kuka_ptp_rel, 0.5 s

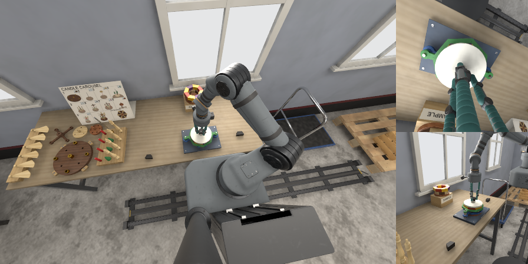R joints 72 -107 55 103 -6 26 144, 415 72 139, 0 0 -100, -90 43 0, 38. Torso joints 901. Base. Camera 3 159 936, 46 -7 -89, -16 -99 0

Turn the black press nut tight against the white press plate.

PTP_REL {A1 0.02, A2 0.00, A3 0.16, A4 -0.02, A5 0.06, A6 -0.17, A7 0.17}
GRIP(54.0)
